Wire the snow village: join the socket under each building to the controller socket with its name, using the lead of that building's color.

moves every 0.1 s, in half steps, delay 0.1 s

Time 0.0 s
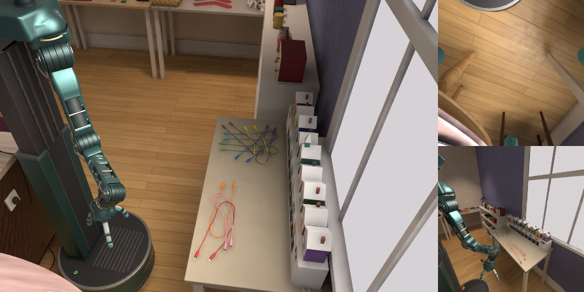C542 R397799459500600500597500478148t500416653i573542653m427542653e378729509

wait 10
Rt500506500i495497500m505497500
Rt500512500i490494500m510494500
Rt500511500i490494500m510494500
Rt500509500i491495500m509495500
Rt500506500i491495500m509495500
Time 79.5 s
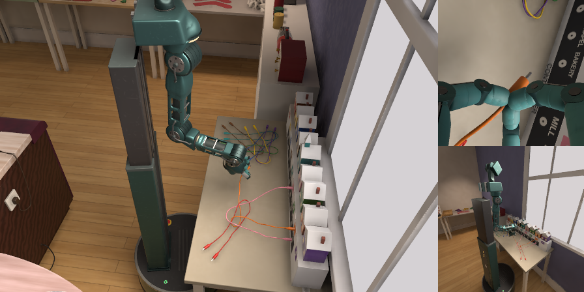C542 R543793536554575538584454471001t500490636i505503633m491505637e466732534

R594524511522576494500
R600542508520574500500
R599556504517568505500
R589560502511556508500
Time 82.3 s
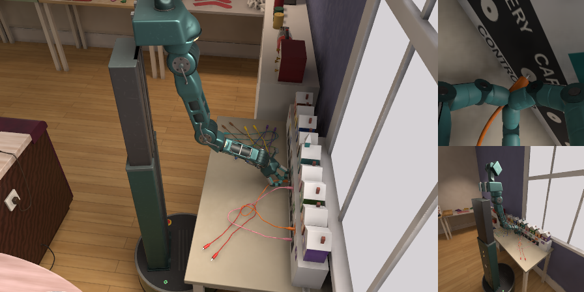C542 R586812536566575490525466409001t500490637i505503634m491505637e495730529

hold
hold
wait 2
R506500499500500492500t500513491i489494491m516491486
R511500498499498485500t500515489i487492488m518489483
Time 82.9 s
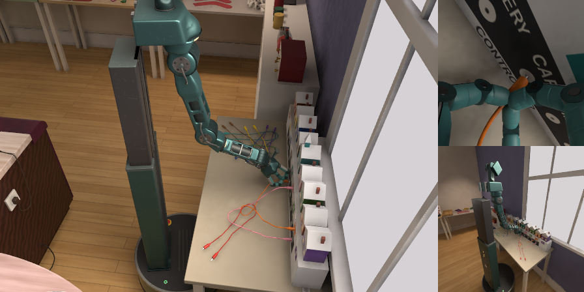C542 R586811536566574490525466409001t500490637i505503634m491505637e495730529

R513498496498498479500i486492488m519489483
R517496495496498479500t500515488
R525492495m519489482
R534488495
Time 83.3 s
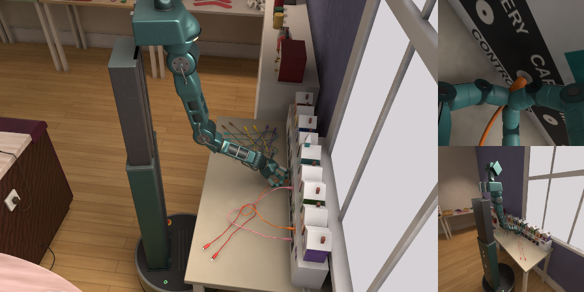C542 R587811536574566490522463410001t500490637i504503633m490506637e493731529

R540486494
R542484492
R542484492499500494500
R540486492
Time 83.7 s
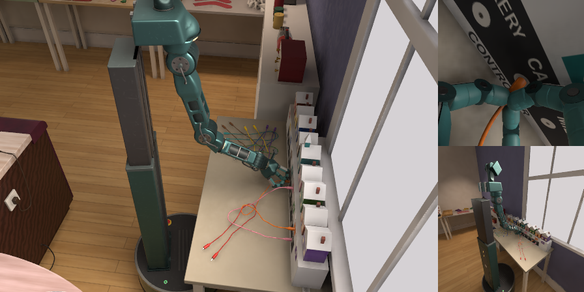C542 R588811536574567491522463410001t500490637i504502633m490506637e495730529

R521492496
R504498499
R500500500
R500500500
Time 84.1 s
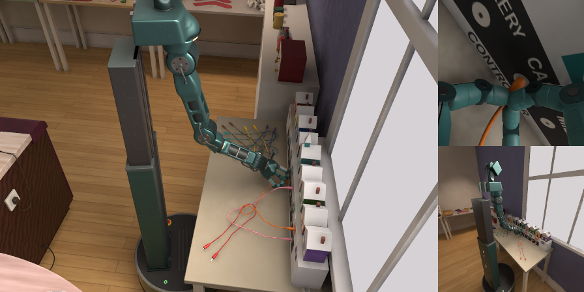C542 R588811536576565490521462410001t500490637i504502633m490506637e493731529

hold
hold
Rt500514489i489494490m517490484
R500500500t500505494i498499496m508495491
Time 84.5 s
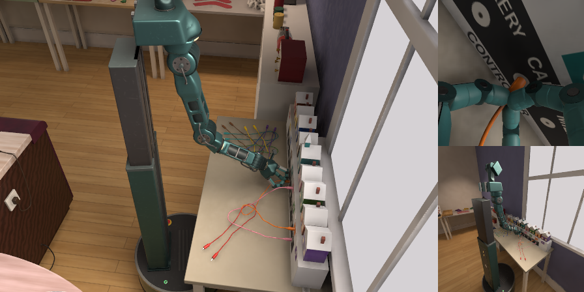C542 R588811536576564490521461410001t500490637i504502633m490506637e493731529

R498498500t500495498i508505501m498501497
Rt500491500i512507503m493504499
R494492501t500491501m492504500
R489488502t500495501
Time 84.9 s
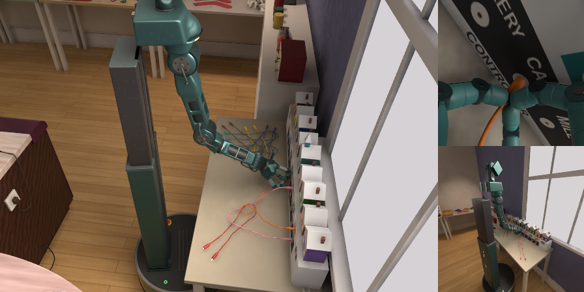C542 R588811536576564490521461410009t500486635i510506634m489506635e493731529

R485478503m498501501
R480468506500498500500
R471456521500488502500
R464444538499476504500
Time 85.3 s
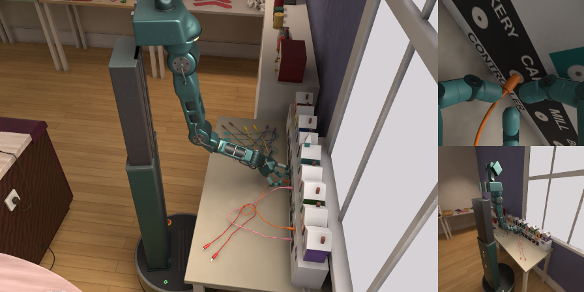C542 R585807536576564491522462410021t500481636i516509636m483510637e487732530

R469430563501468504500
R480420582501466504500
R491418594499466506500
R496420599499466506500
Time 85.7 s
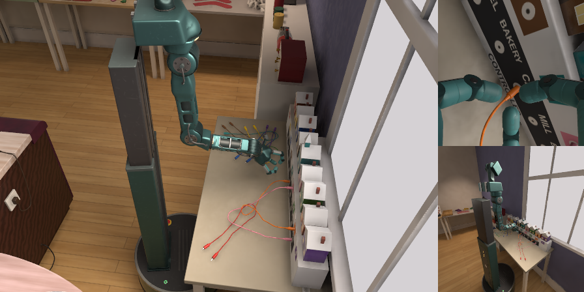C542 R579793548575566506540463416021t500481636i516509636m484509637e479733530

R504420601499466504500
R506422601499468504500
R508422604499468504500
R510422604499468506500
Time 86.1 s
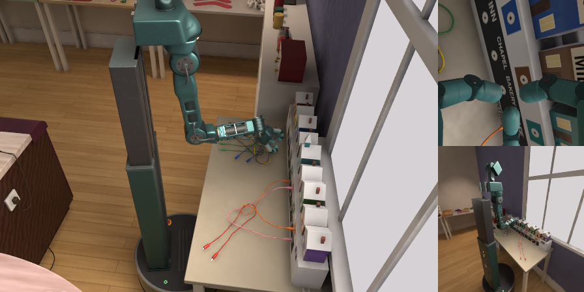C542 R579775572568570523561463430021t500481636i516509636m484509637e487732533

R514424605499468506500
R514426605499470504500
R514426605499468504500
R516426605499468506500
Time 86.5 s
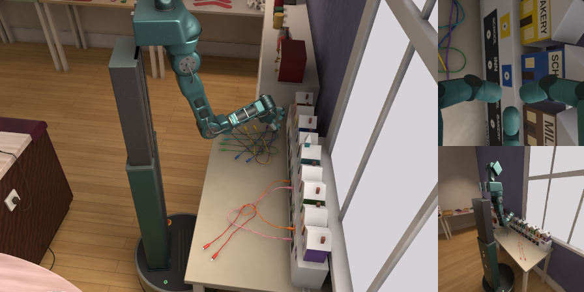C542 R581762591561572534574464443021t500481636i516509636m484509637e499729539

R518426606497468505500
R516428603497468504500
R516430601497466504500
R517432599497464504500
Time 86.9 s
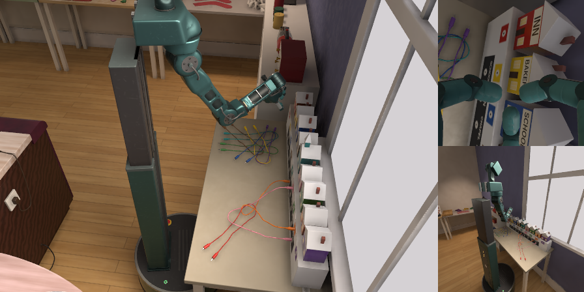C542 R584745615548574547587466465021t500481636i516509636m484509637e519717555

R517440589497466504500
R513452576497468504500
R509468555497470504500
R507480536498474502500
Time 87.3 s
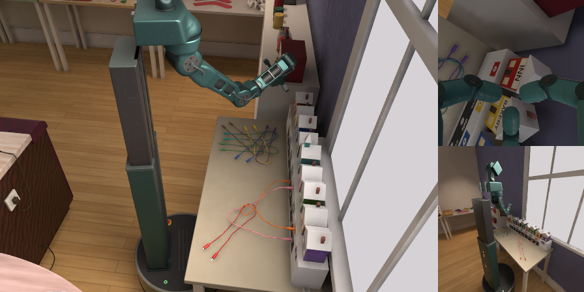C542 R587734633533577554594468488021t500481636i516509636m484509637e531701566

R503490517498484502500
hold
hold
hold
